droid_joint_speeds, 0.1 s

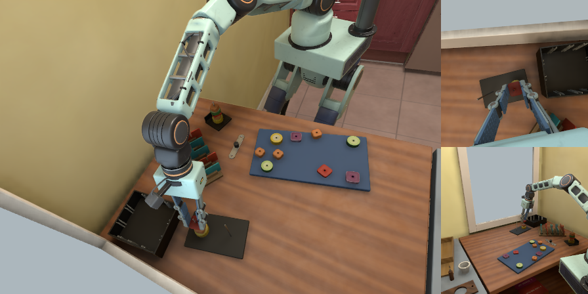R joints 8 65 39 50 -33 58 -9, 762 124 96, 25 14 -96, 49 -87 0, 30. Torso joints 306. Base. Camera 794 404 689, -32 -51 -80, -67 72 -19

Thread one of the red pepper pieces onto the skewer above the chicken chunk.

[-0.01, 0.08, -0.04, 0.02, -0.01, -0.11, 0.00, 0.79, 0.000, 0.000, 0.000, 0.00]
